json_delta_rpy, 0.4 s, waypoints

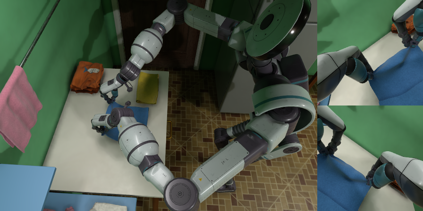R 842 -72 870, 9 5 -99, 99 13 10, 0, tips 20 45 154, 29 59 154, 6 60 155. L 838 115 865, 8 -5 -100, -99 14 -9, 0, tips 20 -47 154, 25 -65 155, 6 -64 154. Base. Camera 518 735 1963, 3 -59 -81, -100 -7 1

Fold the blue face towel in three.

{"right": {"position": {"x": -13.6, "y": 0.3, "z": 16.2}, "rotation": {"roll": 0.2, "pitch": -1.7, "yaw": -0.2}, "thumb": {"thumb_x": 4.3, "thumb_y": 31.8, "thumb_z": -12.0}, "index": {"index_x": -0.4, "index_y": -15.8, "index_z": -7.2}, "middle": {"middle_x": 0.7, "middle_y": -8.4, "middle_z": -4.6}}, "left": {"position": {"x": -14.1, "y": -0.4, "z": 12.9}, "rotation": {"roll": 0.1, "pitch": -1.6, "yaw": 0.0}, "thumb": {"thumb_x": 5.1, "thumb_y": -29.9, "thumb_z": -11.8}, "index": {"index_x": 3.6, "index_y": 20.2, "index_z": -8.3}, "middle": {"middle_x": 0.5, "middle_y": 7.2, "middle_z": -3.8}}, "base": {"forward": 0.0, "left": -0.2, "turn_left": 0.0}}
